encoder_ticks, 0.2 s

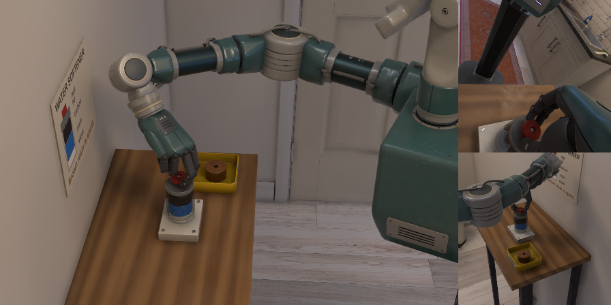R joints 95 3 -88 57 128 -105 -103, 519 100 128, 0 0 -100, -96 29 0, 23, tips 15 28 124, 24 65 125, 6 67 125, -10 42 56, -22 41 51. Torso joints 634. Base. Camera -75 1007 985, 38 -71 -60, -88 -47 0
3126,2082,1052,2699,3501,854,880,23,15,28,124,24,65,125,6,67,125,-10,42,56,-22,41,51,634,0,0,2048

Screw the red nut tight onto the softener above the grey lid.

3131,2166,1043,2806,3521,1015,1095,8,18,47,118,22,55,122,6,57,121,-10,43,56,-22,42,51,634,0,0,2048
